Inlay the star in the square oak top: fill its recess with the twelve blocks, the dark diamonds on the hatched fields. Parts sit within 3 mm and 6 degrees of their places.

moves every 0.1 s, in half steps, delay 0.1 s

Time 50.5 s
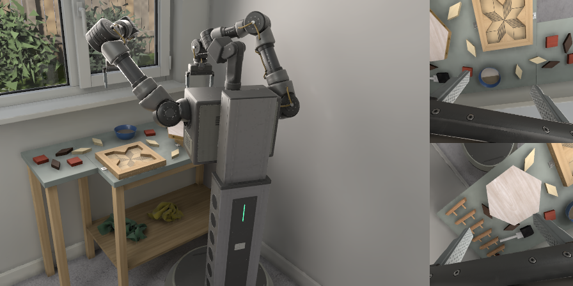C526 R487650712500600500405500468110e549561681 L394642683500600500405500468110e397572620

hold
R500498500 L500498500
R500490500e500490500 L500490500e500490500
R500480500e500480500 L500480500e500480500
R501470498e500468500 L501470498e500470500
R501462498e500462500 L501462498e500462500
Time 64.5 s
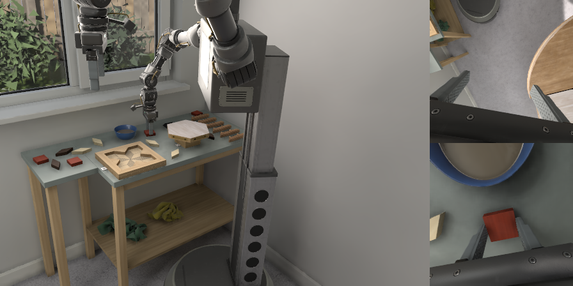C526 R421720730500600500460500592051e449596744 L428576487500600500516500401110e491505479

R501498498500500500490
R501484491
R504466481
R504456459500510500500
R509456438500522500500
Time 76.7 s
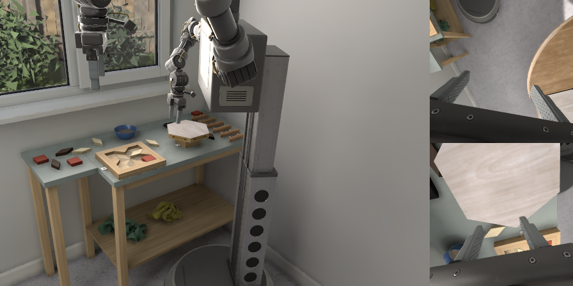C526 R461690708491599494553500415065e484577760 L428576487500600500516500401110e491505479

R556500608498538506500
R552502610498538506500
R552504614499538504500
R545508617499538504500
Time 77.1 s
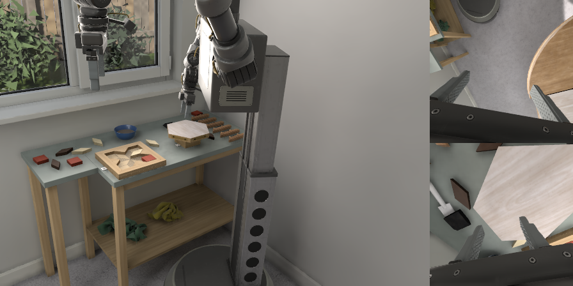C526 R472690732486599496527500404065e498565761 L428576487500600500516500401110e491505479

R539510618499538504500
R535510620499538504500e531486497
R533512621499538504500e526498498
R527516622501538506500e507508500
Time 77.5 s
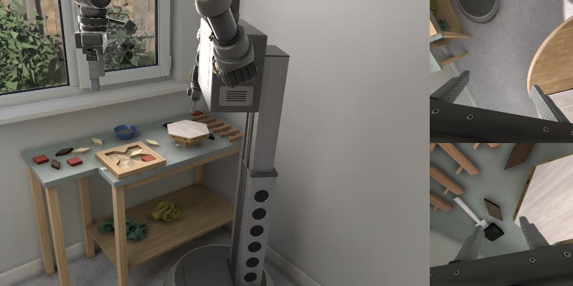C526 R479692756482598499502500400065e504562760 L428576487500600500516500401110e491505479

R526518623501538506500e496518502
R519520623501538506500e478526504
R513524624501538506500e452542505
R510530622502538504500e429558504
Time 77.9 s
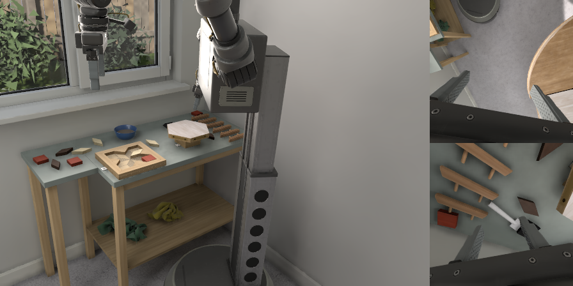C526 R483695776479598504479499402065e500567761 L428576487500600500516500401110e491505479

R507534622502538504500e418578499
R503540617505536503500
R500546608505536503500
R496554590504536505500e472632478
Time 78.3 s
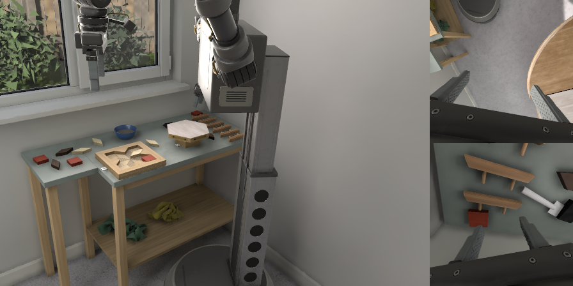C526 R483703803479597512453500412065e485585759 L428576487500600500516500401110e491505479

R497562571502536504500e510630475
R504560549504536505500e532600479
R506550526504532505500e529568483
R504526512505520503500e515526493
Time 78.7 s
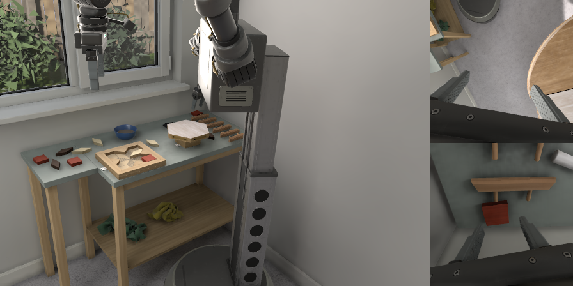C526 R483714813479596517435499424065e488604755 L428576487500600500516500401110e491505479

hold
hold
R500500500
hold
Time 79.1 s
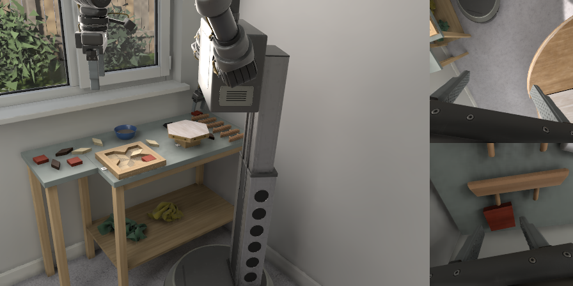C526 R483715813480596519432500426065e489606755 L428576487500600500516500401110e491505479

R499506502500500500495
R497520505
R495528504
R498524503
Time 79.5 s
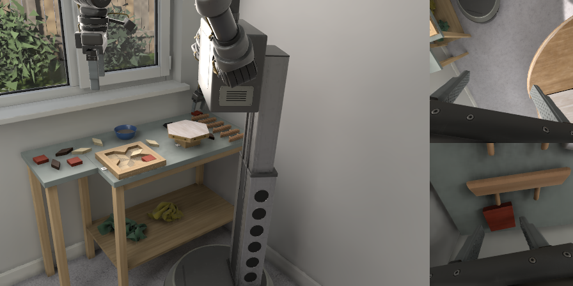C526 R482718814480596519432500426060e491611753 L428576487500600500516500401110e491505479

R499512504
hold
hold
hold
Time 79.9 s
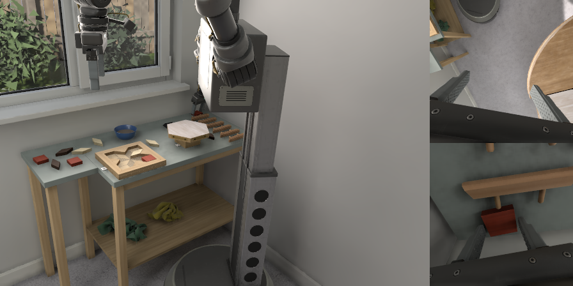C526 R482720814480596519432500426060e493613752 L428576487500600500516500401110e491505479

R500500500500502500460
R500500500500502500460
R500500500500500500460
R500498500500500500490
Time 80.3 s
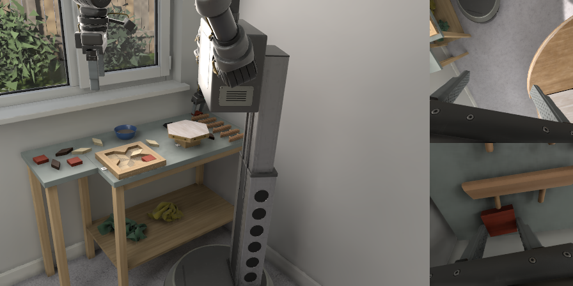C526 R482720814480596519432500427051e493613752 L428576487500600500516500401110e491505479

R500494500500500500490
R500482500500500500490
R501466496500496500500e481442523
R499452487500490500500e479418529
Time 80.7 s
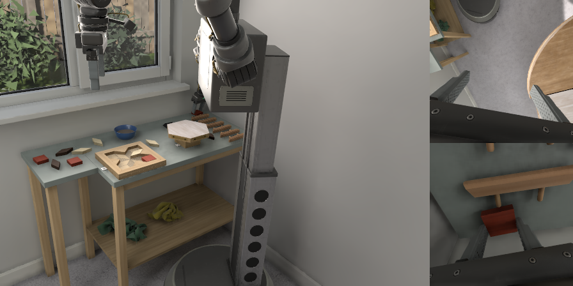C526 R482716814479596519433500426051e491608754 L428576487500600500516500401110e491505479

R499446477500482500500e483410527
R499450463500478500500
R500456448498476499500
R500458434498476499500
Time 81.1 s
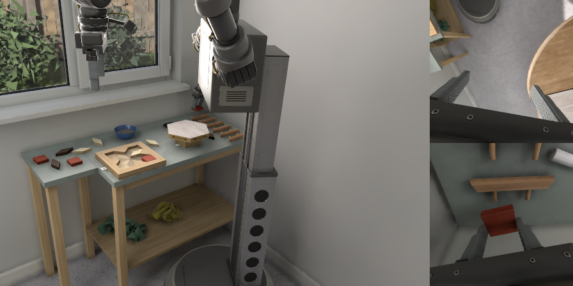C526 R482707806477596516444500417051e488591759 L428576487500600500516500401110e491505479

R497458417498476499500
R494460398499476502500
R491462384499476502500
R489466377497476500500
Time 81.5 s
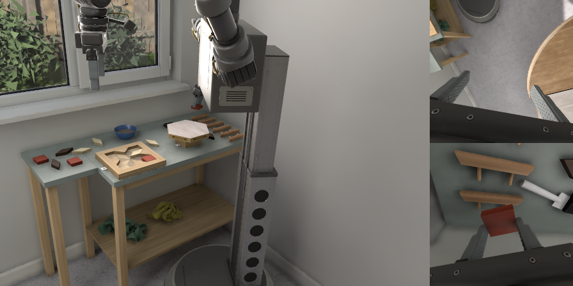C526 R481699787474596512458500409051e487575760 L428576487500600500516500401110e491505479

R485470375498474499500
R478474375498474499500
R474478374500476500500
R468480375498476499500
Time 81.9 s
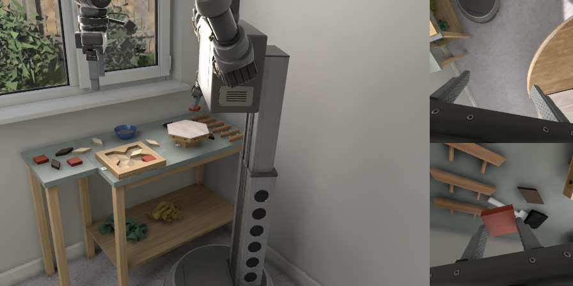C526 R477694763473596508474501403051e487565760 L428576487500600500516500401110e491505479

R464484377498476499500
R459484381499476502500
R453486382499476502500
R448488383500476500500
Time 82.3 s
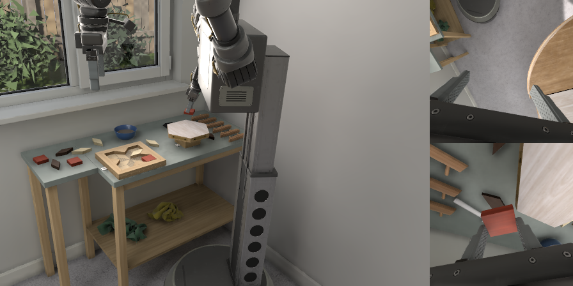C526 R469691739472596503490500401051e486564760 L428576487500600500516500401110e491505479

R444490385498476499500
R438492386498474499500
R434492392500476500500
R428494393500476500500
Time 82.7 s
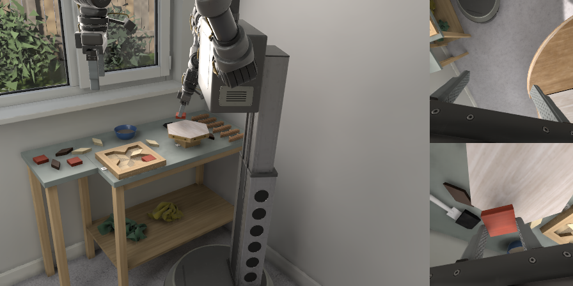C526 R458689718473596499506500400051e485570760 L428576487500600500516500401110e491505479

R424496396498476499500
R419496399498476499500
R417498405500476500500
R414498410500476500500e430596468
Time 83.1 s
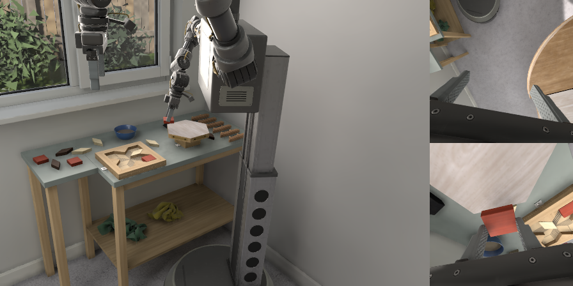C526 R442689698473596493522499403051e478586758 L428576487500600500516500401110e491505479

R410500412500476500500
R405500416501476498500
R404504418503476500500
R403506422503474500500
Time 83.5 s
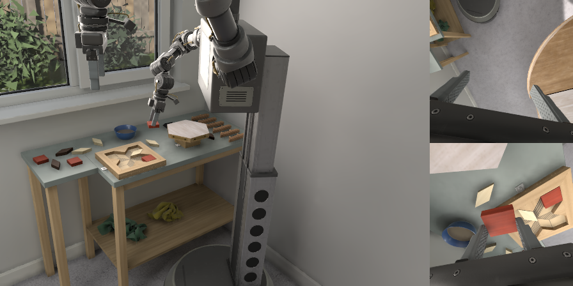C526 R424689681474596489538500407051e461603748 L428576487500600500516500401110e491505479

R412520431500474500500
R432548450500476500500
R459576468500476500500
R483590486500476500500
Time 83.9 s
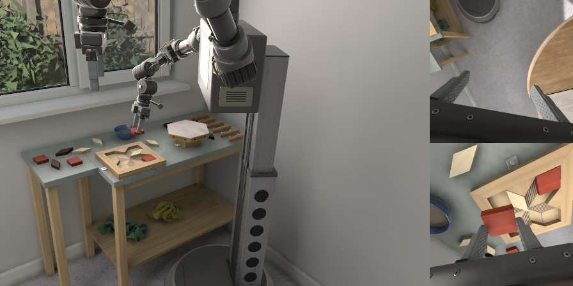C526 R412697672477596486551500414051e451613738 L428576486500600500516500401110e491505479

R497584498499476502500
R503566502499478502500
R505542503500482503500
R504520501
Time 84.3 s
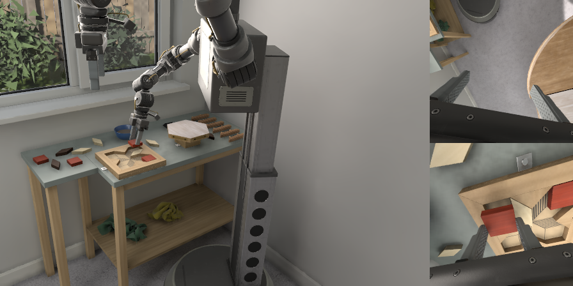C526 R412710672479596482563500422051e453619736 L428576487500600500516500401110e491505479

hold
hold
hold
R502504501
R502510501
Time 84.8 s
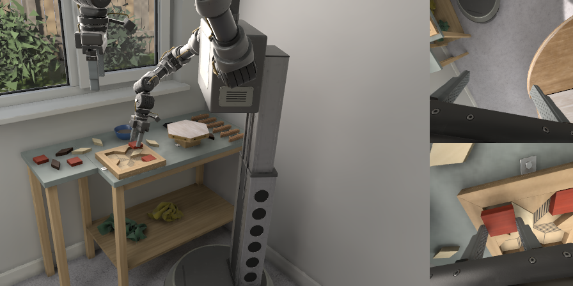C526 R412711672479596482564500423051e453619736 L428576487500600500516500401110e491505479

R500512500e495500497
R500512500
R500512500
R500512500
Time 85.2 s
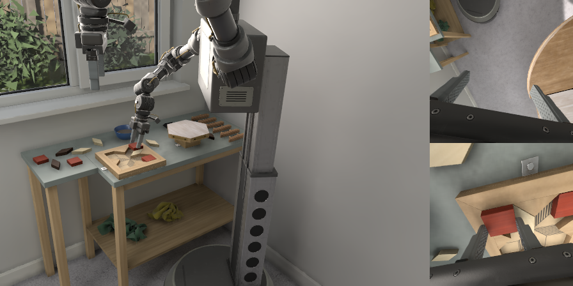C526 R412714672478596482564500423051e453620735 L428576487500600500516500401110e491505479

R502512501
R502510501501500498510
R502506501501500498503
hold
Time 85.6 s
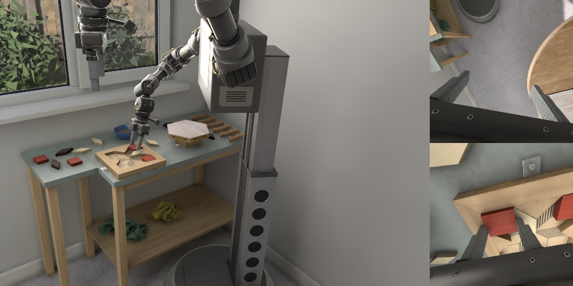C526 R412715672479596483564500423060e453621735 L428576487500600500516500401110e491505479

hold
hold
hold
hold
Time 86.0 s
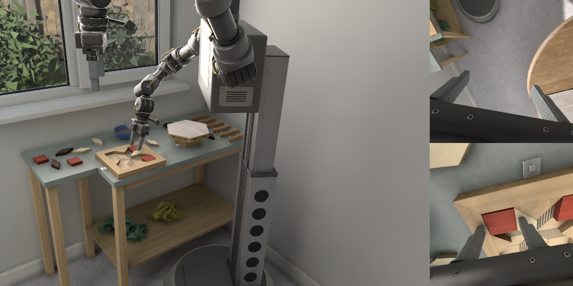C526 R412715672479596483564500423061e453621735 L428576487500600500516500401110e491505479

hold
hold
hold
R503480502501500498540
R510458507502502497540
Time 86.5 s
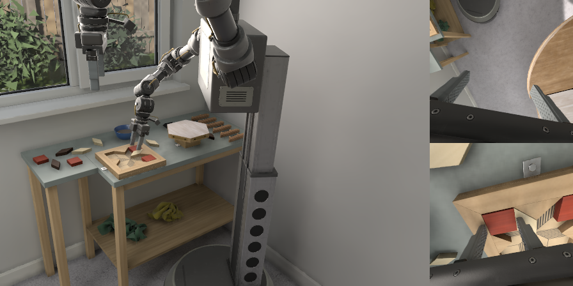C526 R413713672480596483564500423058e453620735 L428576487500600500516500401110e491505479

R525432517502502497540
R544422528503502495540
R568424543503500495529
R584432551505502493500
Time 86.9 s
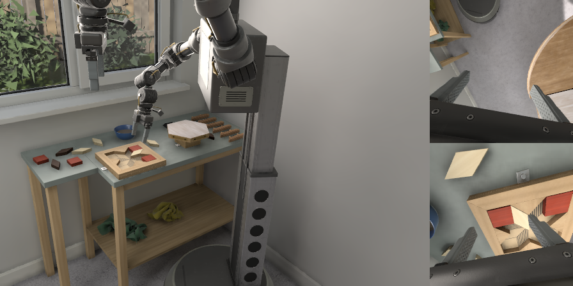C526 R422699678482597485563500423101e455611741 L428576487500600500516500401110e491505479

R595446559505502493500
R598456562505502493500
R602470564503500495500
R603476565503500495500
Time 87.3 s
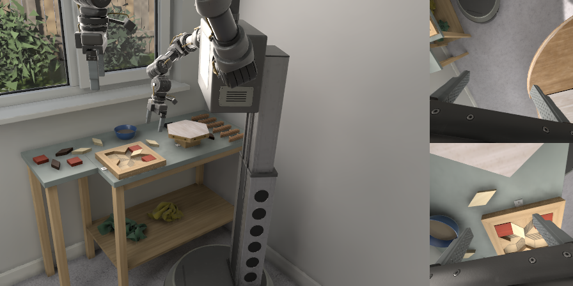C526 R438692689485598488562500422109e467599752 L428576487500600500516500401110e491505479

R605482566505502493500
R605486566505502493500
R603492565503502495500
R605498566503500495500
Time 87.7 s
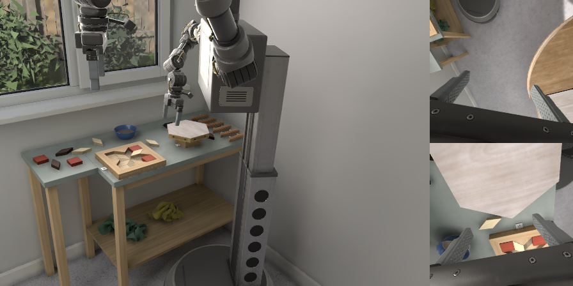C526 R458689702488599491562500421109e479582759 L428576487500600500516500401110e491505479

R605504566503500495500
R602508567503502495500
R602514567503502495500
R602520567503502495500
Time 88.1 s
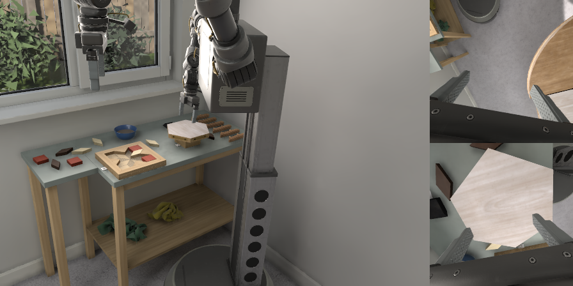C526 R478690715492600494561500421109e485570760 L428576487500600500516500401110e491505479

R600530566503502495500
R596538562503502495500
R589556555503502495500
R579570548503500495500
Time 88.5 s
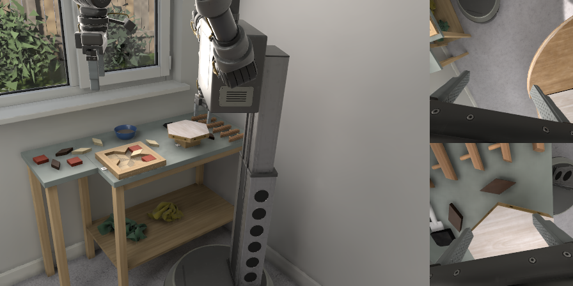C526 R499700729496600497560500420109e486573760 L428576487500600500516500401110e491505479

R553582532503500495500
R529584518505502493500
R508570506
R500548500503502495500
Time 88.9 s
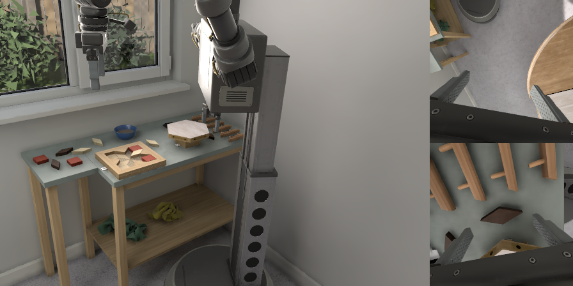C526 R504713732499600499559500420109e487588759 L428576487500600500516500401110e491505479

R500522500
hold
R500500500
hold
hold
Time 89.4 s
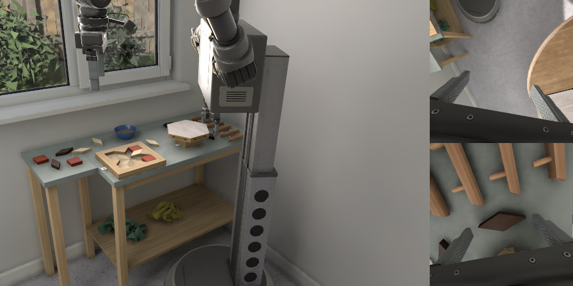C526 R504716732500600500559500419109e486590759 L428576487500600500516500401110e491505479

R498514499500500500495
R498526499
R498526499
R500514500
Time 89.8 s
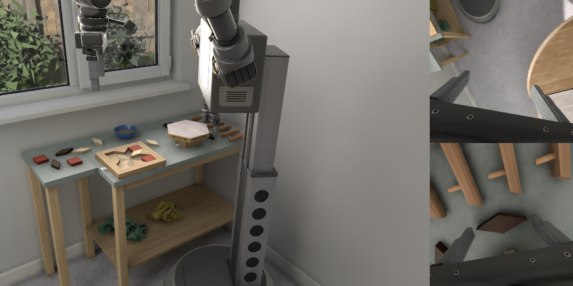C526 R504720732500600500559500419104e487594758 L428576487500600500516500401110e491505479

hold
R500502500
hold
R500500500502500501487
hold
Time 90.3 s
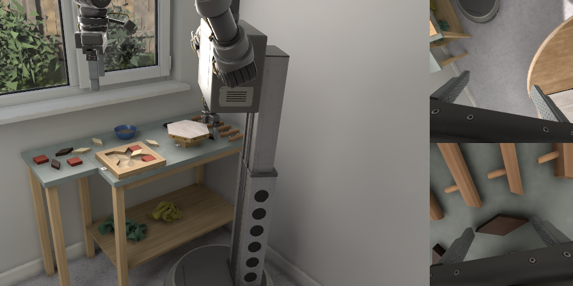C526 R504720732500600500559500419103e487595758 L428576487500600500516500401110e491505479

hold
hold
hold
hold
Re491500499
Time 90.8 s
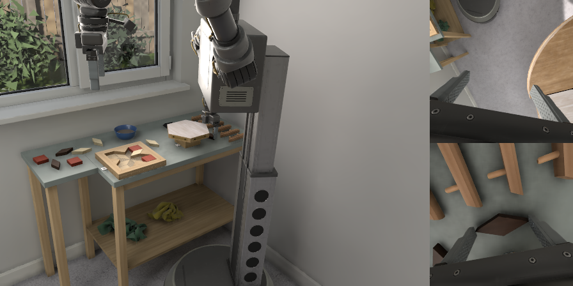C526 R504720732500600500559500419095e487595758 L428576487500600500516500401110e491505479

hold
Re482502497
hold
Re482502497
